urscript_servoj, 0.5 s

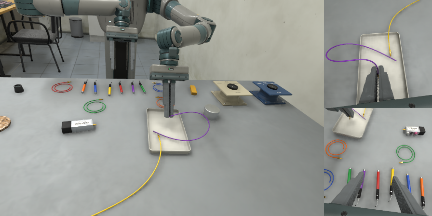R joints 88 17 -87 119 -125 98 97, 602 6 102, 56 2 -83, 3 -100 0, 70. L joints 82 24 -82 72 -124 71 52, 869 163 52, 54 1 -84, 2 -100 0, 5. Torso joints 602. Camera 1369 -4 427, -80 22 -56, 18 98 13
servoj([1.5337, 0.3004, -1.5269, 2.0822, -2.1860, 1.7079, 1.6959]) # right
rq_move(116) # right
servoj([1.4333, 0.4180, -1.4356, 1.2492, -2.1593, 1.2308, 0.9128]) # left
rq_move(245) # left
set_torso([0.602])

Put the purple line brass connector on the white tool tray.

servoj([1.5339, 0.3016, -1.5273, 2.0833, -2.1852, 1.7101, 1.6964]) # right
servoj([1.3951, 0.4257, -1.4474, 1.2883, -2.1959, 1.2158, 0.9578]) # left
rq_move(255) # left
